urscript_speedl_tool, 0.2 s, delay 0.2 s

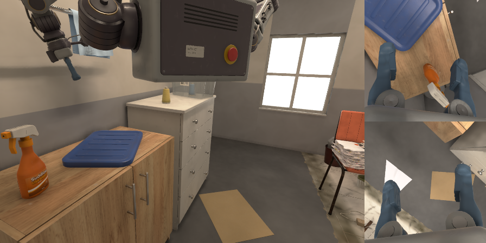R 100 42 970, -30 94 -18, -51 0 86, 72. L -380 42 685, 29 94 17, 51 0 -86, 72. Base. Camera 1204, 1 28 96, 100 -3 0

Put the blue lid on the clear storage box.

speedl(in_tool([-0.031, 0.000, 0.085, 0.00, 0.00, 0.00]), a=5) # right
rq_move(0) # right
speedl(in_tool([-0.030, 0.000, 0.083, 0.00, 0.00, 0.00]), a=5) # left
rq_move(0) # left
set_base([0.000, 0.000, 0.00])
